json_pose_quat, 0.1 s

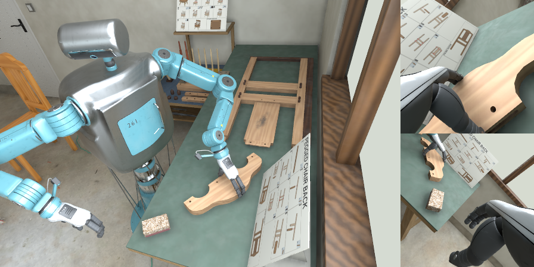R 291 -401 167, 0 0 -100, 91 42 0, 64, tips 15 7 124, 21 86 125, 5 86 125. L 500 88 20, 0 -1 -100, -97 24 0, 96, tips 15 16 121, 22 -113 120, 5 -111 123. Base. Camera 910 -436 896, -54 53 -65, 77 63 -13
{"right": {"position": [0.291, -0.401, 0.167], "rotation": [0.003, -0.537, -0.843, -0.001], "gripper": 0.064, "thumb": [0.015, 0.007, 0.124], "index": [0.021, 0.086, 0.125], "middle": [0.005, 0.086, 0.125]}, "left": {"position": [0.500, 0.088, 0.020], "rotation": [0.003, 0.618, -0.786, 0.002], "gripper": 0.096, "thumb": [0.015, 0.016, 0.121], "index": [0.022, -0.113, 0.120], "middle": [0.005, -0.111, 0.123]}, "base": [0.000, 0.000, 0.000]}

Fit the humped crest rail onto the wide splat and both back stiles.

{"right": {"rotation": [0.002, -0.537, -0.843, 0.000], "index": [0.021, 0.087, 0.125], "middle": [0.005, 0.087, 0.125]}, "left": {"position": [0.491, 0.115, 0.018], "rotation": [0.004, 0.563, -0.826, 0.001], "thumb": [0.007, -0.017, 0.124], "index": [0.020, -0.081, 0.128], "middle": [0.006, -0.092, 0.125]}}
